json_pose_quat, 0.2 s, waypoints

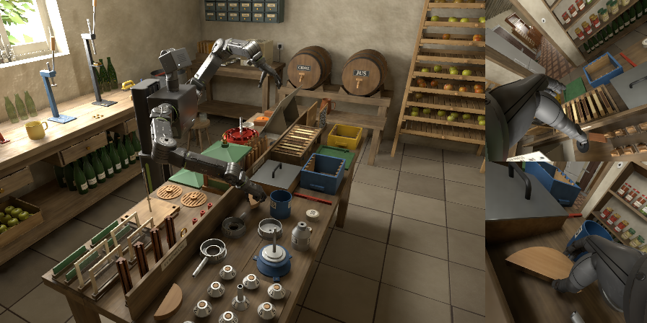R 570 -392 50, -5 20 -98, 97 25 0, 46, tips 12 11 104, 20 70 106, 5 67 105, -8 35 47, -19 35 43. L 553 70 435, 0 0 -100, -100 0 0, 81, tips 13 10 103, 18 -89 104, 3 -90 105, -11 -90 102, -24 -88 86. Base. Camera 809 -1599 907, -21 86 -47, 97 23 -2
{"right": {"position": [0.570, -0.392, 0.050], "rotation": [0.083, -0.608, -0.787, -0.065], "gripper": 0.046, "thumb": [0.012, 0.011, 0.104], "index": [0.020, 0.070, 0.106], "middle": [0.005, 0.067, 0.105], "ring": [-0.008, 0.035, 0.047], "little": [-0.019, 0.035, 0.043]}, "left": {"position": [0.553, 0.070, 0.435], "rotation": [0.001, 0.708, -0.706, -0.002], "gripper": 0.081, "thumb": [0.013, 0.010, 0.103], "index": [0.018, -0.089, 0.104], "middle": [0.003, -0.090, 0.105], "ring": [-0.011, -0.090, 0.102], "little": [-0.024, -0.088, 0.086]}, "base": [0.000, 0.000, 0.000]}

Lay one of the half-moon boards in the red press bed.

{"right": {"position": [0.570, -0.397, 0.099], "rotation": [0.081, -0.603, -0.791, -0.068], "gripper": 0.032, "thumb": [0.015, 0.033, 0.100], "index": [0.018, 0.057, 0.104], "middle": [0.005, 0.056, 0.103], "ring": [-0.008, 0.034, 0.048], "little": [-0.018, 0.034, 0.044]}, "left": {"rotation": [0.001, 0.708, -0.706, -0.001]}}
